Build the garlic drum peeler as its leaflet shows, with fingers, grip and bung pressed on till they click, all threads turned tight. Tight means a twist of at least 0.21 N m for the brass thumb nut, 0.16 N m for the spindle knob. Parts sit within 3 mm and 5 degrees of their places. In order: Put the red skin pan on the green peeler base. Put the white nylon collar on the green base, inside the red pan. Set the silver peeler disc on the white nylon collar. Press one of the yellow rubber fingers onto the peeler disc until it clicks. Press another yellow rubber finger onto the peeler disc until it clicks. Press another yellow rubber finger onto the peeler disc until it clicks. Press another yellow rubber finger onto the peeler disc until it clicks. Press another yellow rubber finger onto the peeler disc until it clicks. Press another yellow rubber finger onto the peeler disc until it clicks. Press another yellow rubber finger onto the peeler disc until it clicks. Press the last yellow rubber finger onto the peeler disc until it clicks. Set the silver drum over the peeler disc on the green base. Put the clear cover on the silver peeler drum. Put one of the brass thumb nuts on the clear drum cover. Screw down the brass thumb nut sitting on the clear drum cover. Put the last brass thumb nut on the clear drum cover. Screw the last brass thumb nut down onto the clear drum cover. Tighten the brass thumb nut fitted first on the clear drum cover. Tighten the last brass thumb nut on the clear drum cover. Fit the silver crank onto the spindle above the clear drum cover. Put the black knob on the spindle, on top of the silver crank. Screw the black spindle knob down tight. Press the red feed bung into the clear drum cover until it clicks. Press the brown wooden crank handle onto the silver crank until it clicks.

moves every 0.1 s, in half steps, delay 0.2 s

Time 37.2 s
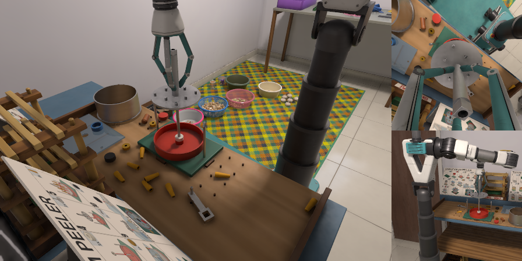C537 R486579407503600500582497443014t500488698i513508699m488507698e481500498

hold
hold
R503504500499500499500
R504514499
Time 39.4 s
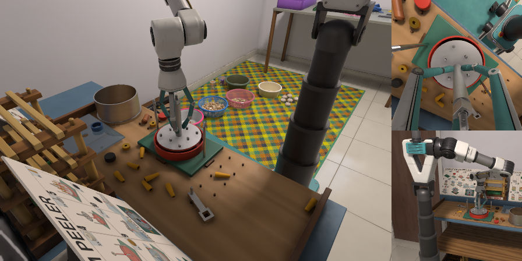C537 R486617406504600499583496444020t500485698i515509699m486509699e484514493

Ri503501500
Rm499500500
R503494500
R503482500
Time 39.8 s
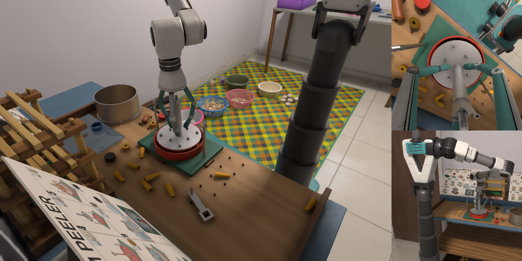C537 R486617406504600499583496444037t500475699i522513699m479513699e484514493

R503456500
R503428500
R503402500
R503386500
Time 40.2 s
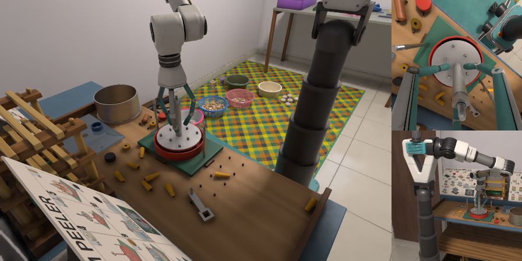C537 R486613406504600499583496444037t500475699i522513699m479512699e484513494

R506380497
R509382492501504501500
R524398476503516503500t500505500i496498500m503498500
R545418451504538504500
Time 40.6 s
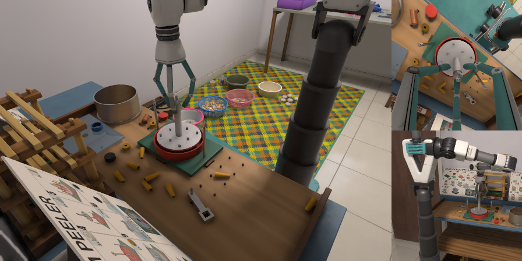C537 R486595406504600499583496444037t500475699i522513699m479512699e482507497

R571440423503564506500t500505500i496498500m503498500e483516421
R590460400501590507500t500503500i496498500m503498500
R601486393496602514500t500501500i499499500m501500500
R600518399492604524500t500508498i491494497m509495498
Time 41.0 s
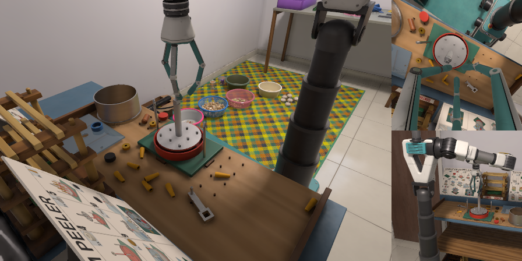C537 R493581398501600499567499426027t500481699i517510699m482510699e480505491

R596562419487594536500t500501500i499499500m501500500
R590602438482582549500t500505498i494496498m506496498
R585634453476570560500t500496501i503502501m497501501
R581650462471562566500t500497501i503502501e598636406
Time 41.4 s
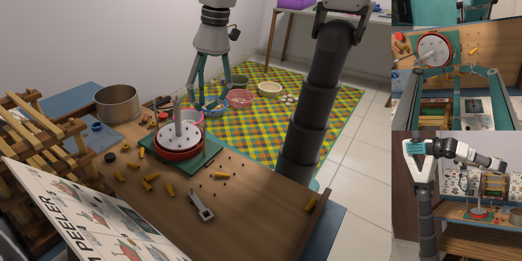C537 R508585382486599499517501402017t500485699i512507698m487508698e481517469

R580654466467556568500m497502502e614632414
R575652470463550566500e626620422
R565632474463540558500
R551602481471528545500
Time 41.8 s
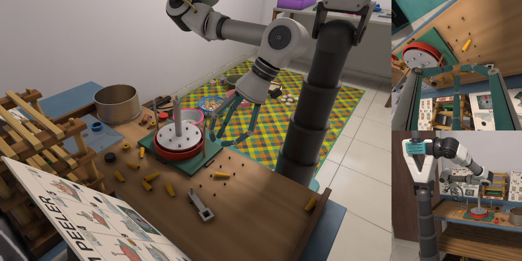C537 R518608375451587496483486402021t500483699i515508699m485508699e496540452

R533566489479516530500
hold
R506516500
hold
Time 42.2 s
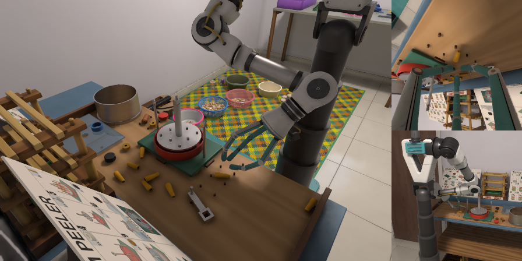C537 R525623372430572493474466410021t500483699i515508699m485509700e515554442

hold
hold
hold
hold
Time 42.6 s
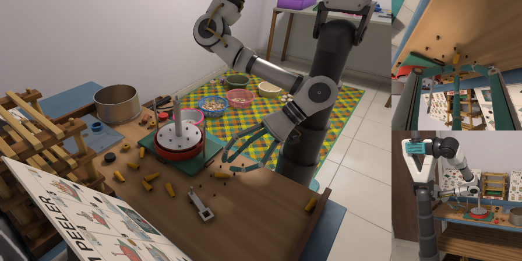C537 R525624372430571492474465410021t500483699i515508699m485509700e516555442

R501502499
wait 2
R499510499
R494518500500502500500
R489534499
R485544498
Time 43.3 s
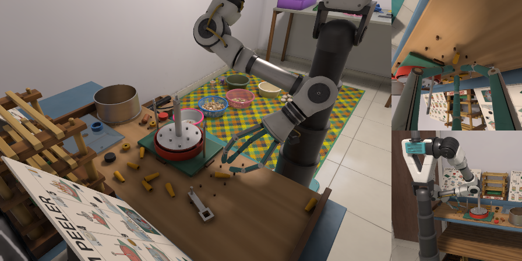C537 R524624372430571492474465410021t500483699i515508699m485509700e516555442

R482550498e499500501
R485546498e497498500
R489536499
R494526500t500502500i499499500m503498500
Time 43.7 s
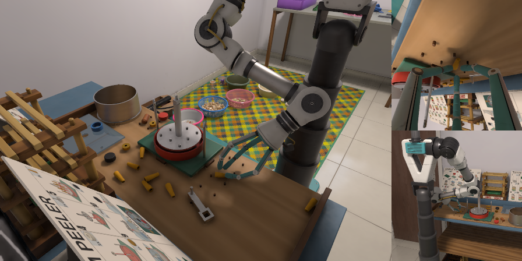C537 R521631371430571493473465410021t500483699i515508699m485509700e517556443

R497516500t500504500i497498500m505497500
Rt500504500
R500508497t500504501i497498501
R500510497t500502499i497498499m504498498
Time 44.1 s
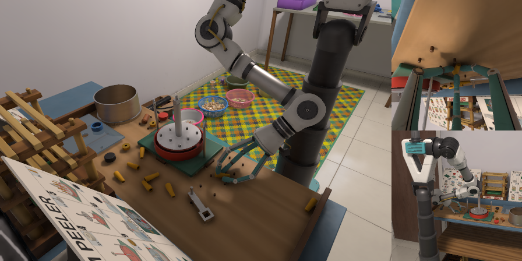C537 R520634372430571493473465410016t500485699i513508699m489506700e517556443

Rt500505498i492495497m510495496
Rt500509496i487491494m514492494
Ri489492495
hold
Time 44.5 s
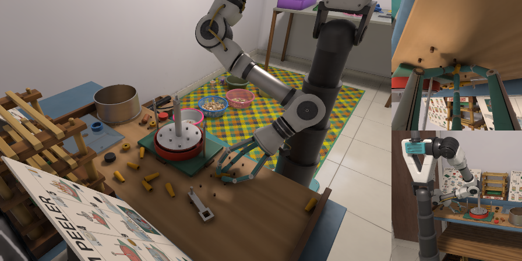C537 R520635371429571493473465410012t500487698i511508699m490506699e517556443

Ri491491496m514493495
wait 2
R501500499
R501494499
R497478500500500497500
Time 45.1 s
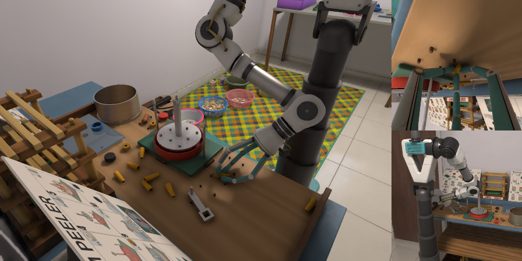C537 R520635371429570493473465410011t500488698i510508698m490505699e517556443

R492460500500500494500
R470436497501500486500t500507498i493491496m506496497e445464520
R446414494501500477500t500505499i495493497m503497498e420446531
R415394493505500466500e398424546
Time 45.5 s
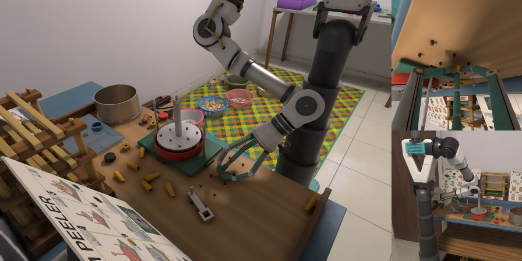C537 R519631371431572493473465410009t500487698i510507698m494504698e516555443

R396380492505500458500t500507498i494493497e392408557
R384370491505500452500t500508497i492493496m505496498e393396561
R382368491506500449500t500509497i491492496m505496498e402390559
R380368489506500449500t500510497i490491496m506496498
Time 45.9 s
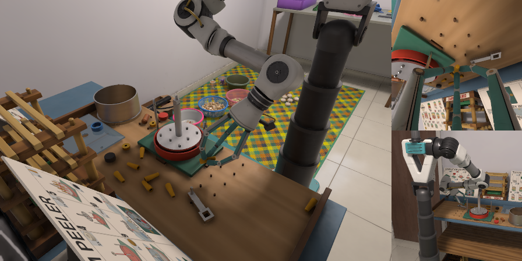C537 R506615370446584495467473410009t500487699i511506698m494504697e502545450

R382368488506500449500
R384374491506500446500i491490496m505496499
R388388498506498446500t500508497i492490496m503497499
R404428519507498445500t500507498i493491497m501498500
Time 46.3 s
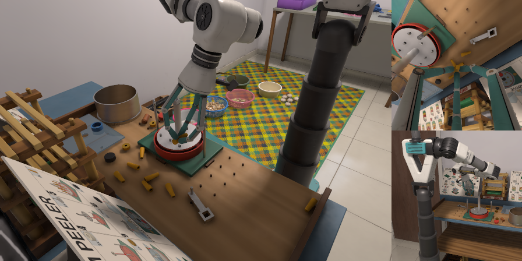C537 R487594369472596498461486409008t500487698i511506698m495503697e487528458

R423476543507496442500i494492497m499499500
R447534572509496441500t500507498
R464578594509494438500
R474610609509494438500
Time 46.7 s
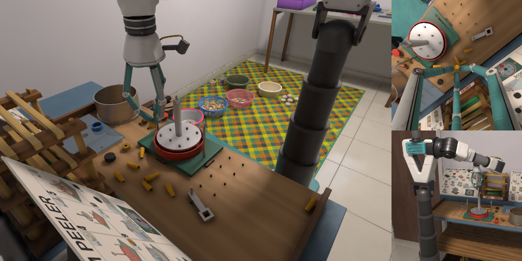C537 R474584373503600502461503408009t500487699i511505699m494503698e481517462

R478620614509494438500
R480622612507494439500
R483614604507494442500
R488590583505494455500t500509497i492491496m502497500
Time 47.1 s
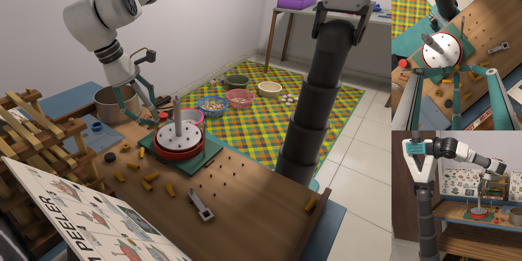C537 R471600390538592508468521408009t500487699i511505699m494503698e482519467

R494566559504496469500t500510496i490490495m503497499
R498536534502498485500t500511496m503496498
Rt500507498i493493497m499499500
hold
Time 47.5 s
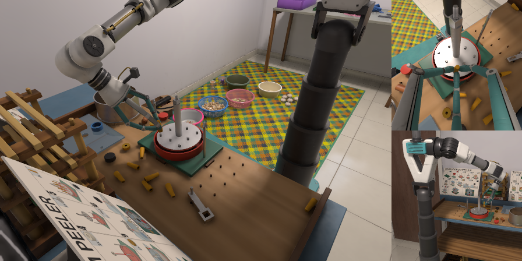C537 R470614404560579511477530408008t500487698i511505699m494503698e485525461

hold
hold
hold
hold
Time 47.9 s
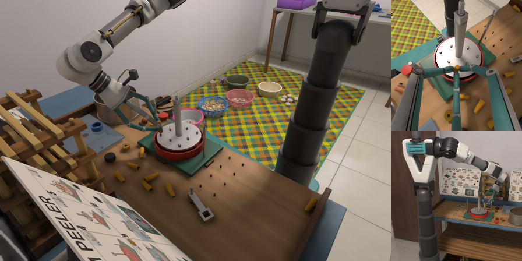C537 R470615405561578512478531408009t500487698i511506699m494503698e486525459

hold
R504498502
hold
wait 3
R503500500497500500500
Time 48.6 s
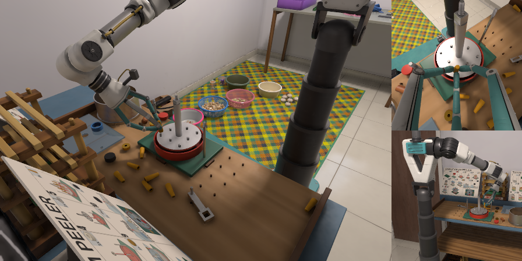C537 R470615405561578512478531408009t500487698i511506699m494503698e486525459

R504500502493500504500
R504502502487500506500
R504504504483500508500
R504512504484500506500
R503518503488500505500
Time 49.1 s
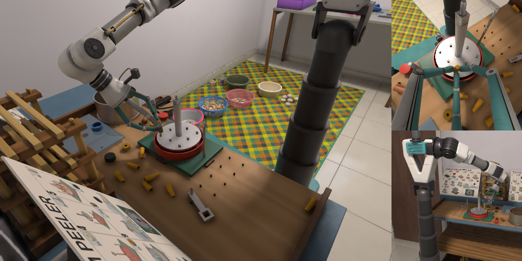C537 R470615405559580508477527406009t500487698i511506699m493503698e485525462

R503520500
R503516500
R503510500
hold
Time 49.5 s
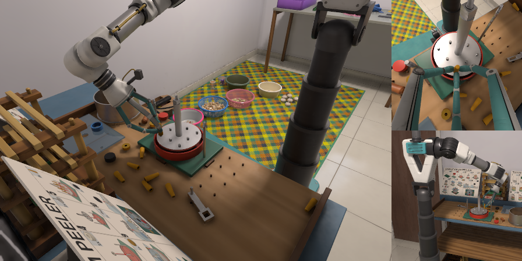C537 R470618405557582503477520405009t500487698i511506699m493503698e486526468

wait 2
Rt500506498i495494497m500499500
Rt500502499i498498499m500499500
Rt500499500i501500500m499500500
Rt500499500i501500500m499501500
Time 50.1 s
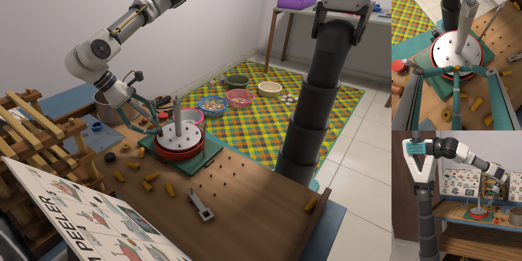C537 R470618405557582503477520405009t500487699i511506699m493503698e486526467

Rt500498500i502501500m498501500
Rt500498500i502501500m497502500
Rt500497500i503501500m497502500
Ri502501500m493504500
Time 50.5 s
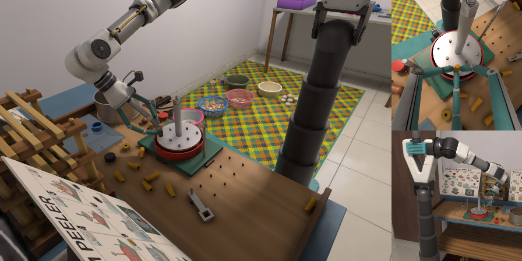C537 R470618405557582503477520405013t500485699i513507699m492504698e486526467

Ri502501500m494504501
hold
Rt500499501m498502501
R506496500500500503500e493488507
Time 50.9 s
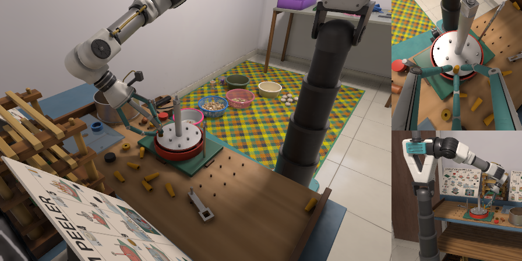C537 R470618405557582503477520405022t500482699i516509699m485508698e486526467

R507490502500500508500i500501500
R513474502499500525500
R518460505498500542500
R527452506497500556500
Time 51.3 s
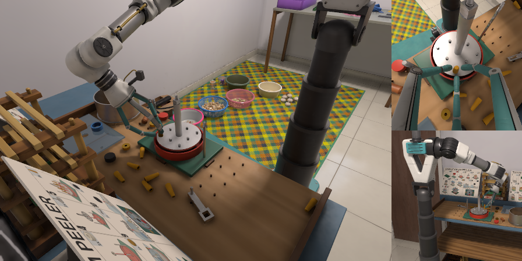C537 R470618405555583503476519405025t500481700i516509699m484509699e485525469

R532454506495500569500
R531464502495500569500
R527478500495500563500
R519488497495500545500
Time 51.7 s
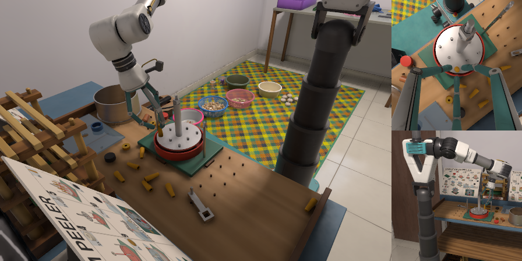C537 R471612406525597502472510405025t500481700i516510699m484509699e484519485

hold
hold
R503502500500500503500
hold
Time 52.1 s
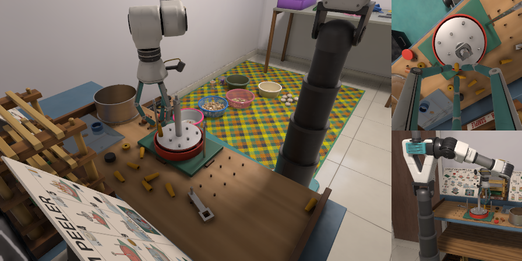C537 R472609405501600500470500404025t500481700i516510699m484509699e485517493

hold
R503500500t500503500i499499501m502499500
R503498500t500505500i497498501m504498500
Rt500505500i496498500m504498500
Rt500505500i495497500m504498500
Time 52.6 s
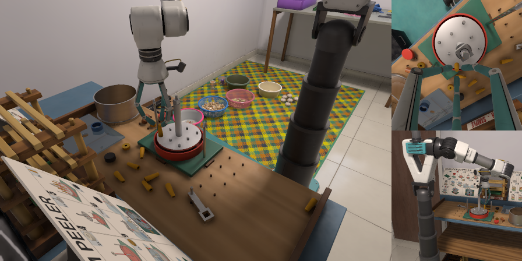C537 R472610405500600500470500404023t500483700i516509700m485509699e485517494

R501502501t500505500i495497500m504498500
R501504501t500505500i495497500m504498500
Rt500505500i495497500m504497500
R503504500t500505500i495497500m504497500
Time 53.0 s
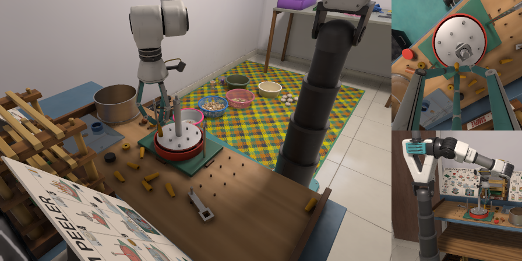C537 R472609405500600500470500404009t500490700i510506700m490506699e485517494

R503506500t500505500i495497500m504497500
R503510500m504498500
R503514500t500504498i495497497m505498498
R504516502t500507497i492495496m507496497
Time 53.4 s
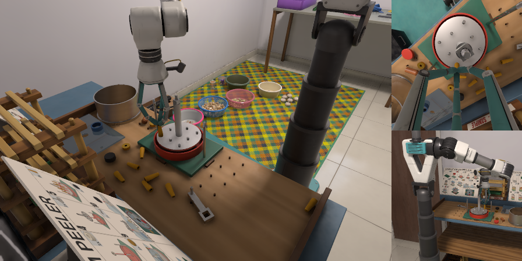C537 R472610406500600500470500405000t500495700i505504701m494503700e485517494

R503518503t500509496i489493495m510494495
R504520504t500509497m510494496
hold
hold
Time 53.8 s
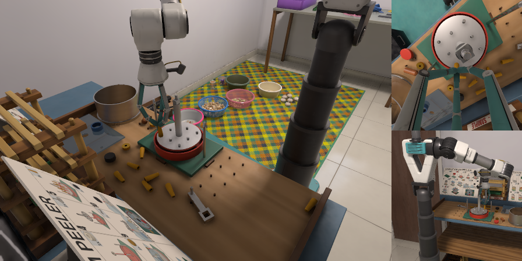C537 R472611405500600500470500405000t500496699i505503699m494503699e486518493

hold
R503512503t500507498i491494497m508495497
R501506501t500499499i498499499m501499499
R499496499t500490500i507504500m494504500
R495486491503504503500t500488500i510505500m491506500
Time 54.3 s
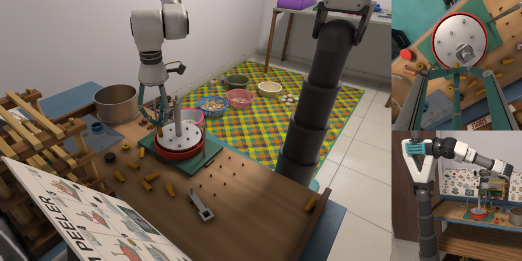C537 R472611405500600500470499405000t500495699i505503699m494503699e486518494

R482486471507514510500t500490501i510506501m491505501
R469494447512528522500t500496500i505503500m496502500
R455518420519546539500t500499500i501501500
R446538395523560555500
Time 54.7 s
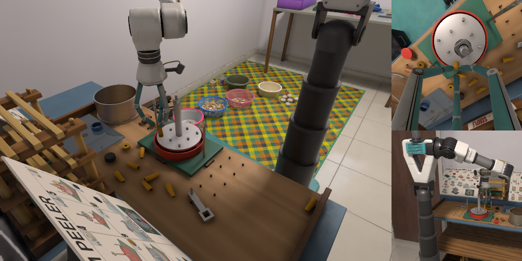C537 R470610404499600501468500405020t500483699i514508699m486508699e485518492

R444552381523568568500
R444556375520570576500e558572284
R450556381514564579500
R455552390509556578500e587538292
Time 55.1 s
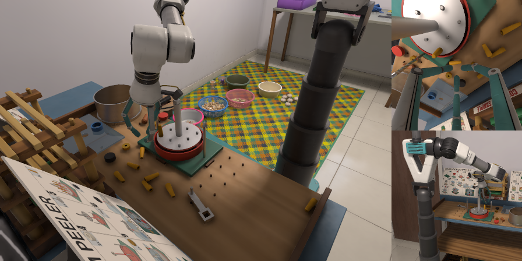C537 R460615391477596516442500419022t500482699i515509699m485508699e488530468

R462542410504542567500e587522325
R471530435501530552500
R479516462498518534500
hold
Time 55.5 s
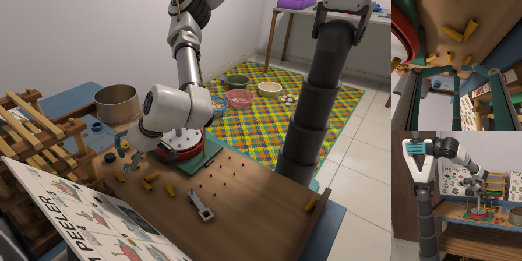C537 R450623374450579536422477442022t500482699i515509699m485508699e501538433

hold
hold
hold
hold
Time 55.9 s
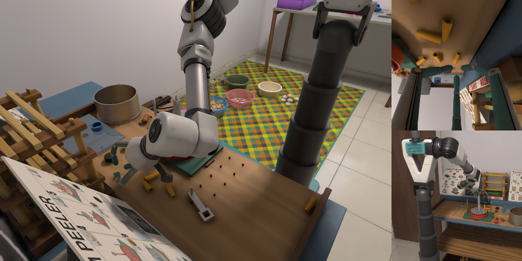C537 R447624369442571540422465448022t500482699i515509699m485508699e509539423

R501506501
R497516503
R493530507
R488542508499498501500
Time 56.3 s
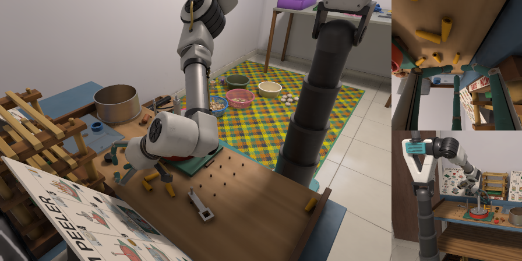C537 R447624369442571540422465448022t500482699i515509699m485508699e509539423

R487548509
R488544511
R491534508
R496524504t500503500i498499500m502499500
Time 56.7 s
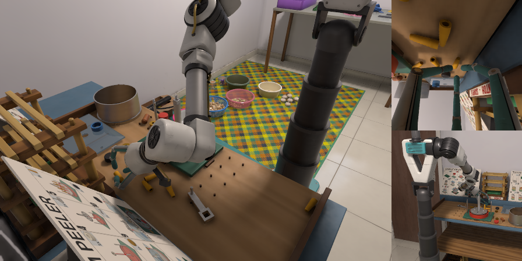C537 R445630370441571539422465448022t500482699i515509699m485508699e511541421

R500514503t500505500i496497500m504498500
R501508501t500505500i496497500
R503506500t500501500i499499500m501500500
R501508499t500504498i495496497m504498498
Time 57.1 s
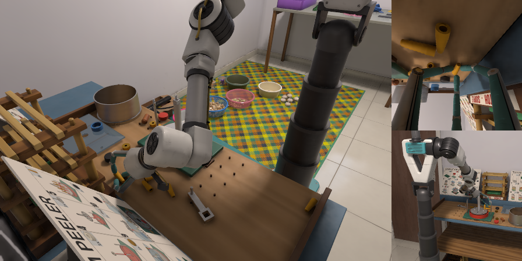C537 R443634371441571539423464448017t500485699i514508699m487507699e514542419

Rt500508497i489493495m509495496
R501506499500500500500t500510497i487492495m511493496
Ri490492496
Ri492491496
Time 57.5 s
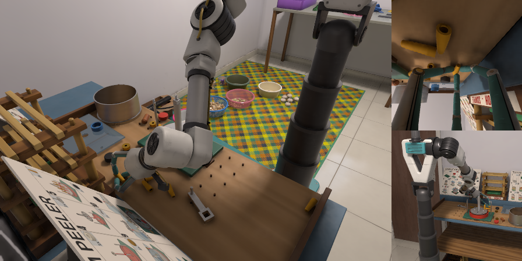C537 R443635371441571539423464448012t500487698i511507698m490506698e515542419

Rm511495496
hold
hold
R503500500
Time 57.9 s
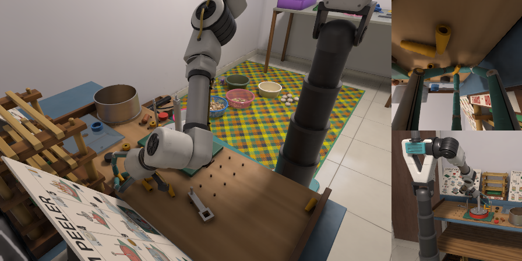C537 R443635371441570539423464448011t500488698i509508698m490505698e515542418

R503492500i493490497
R505478503499500499500
R510464508496500496500
R519444524491502490500t500506498i496493498m502498499
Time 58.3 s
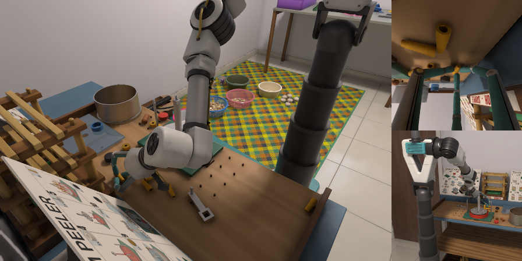C537 R443634371441571539423464448010t500487699i510507698m493505697e515542419

R530428540484502485500i495493497m498500501
R544412560477504478500t500507497i493492496m499499500
R554400575473506473500t500508497i491490496m501498500
R563392586469506469500t500510497i490490496m504497499
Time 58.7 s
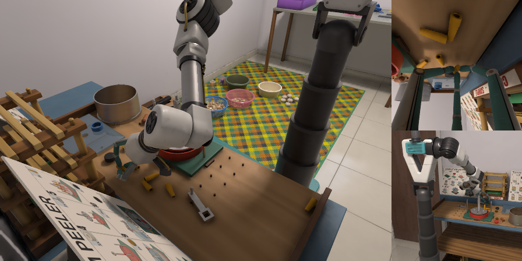C537 R447626375446576535420466450009t500487699i511506699m494504697e505541431

R569384591465506464500e442458678
R573380599465508461500i491489495e452446680
R574378600464508460500e462432679
R575382602465508459500e474420677
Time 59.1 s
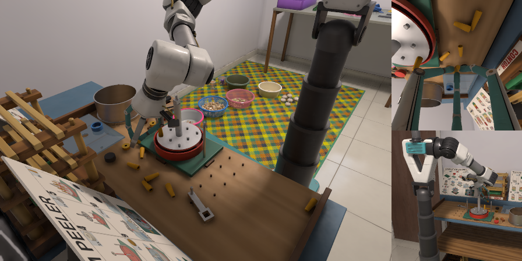C537 R458609387461590520414472458008t500488699i511506699m495504697e493537460

R575386599464508457500e482400677
R571416597463508453500e499392678
R564458593462510448500i491489495m502497498e513378676
R552518585456510442500
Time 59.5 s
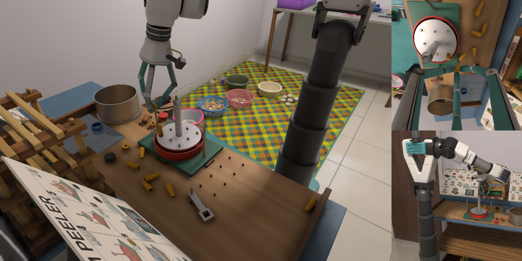C537 R471591403483599502407484466008t500488699i511506699m495504697e488526489

R538574576452510438500
R525614566451510437500m501498500
R514632560451512439500
R506622551456514448500
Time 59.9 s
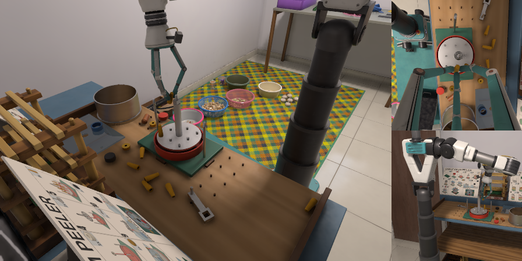C537 R481594415514597478405508471008t500488699i511506699m495503696e491507516

R504596540465512461500
R504562526477508475500t500508497i493490496m499500501
Rt500507498i494492497m497501502
Rm497501501
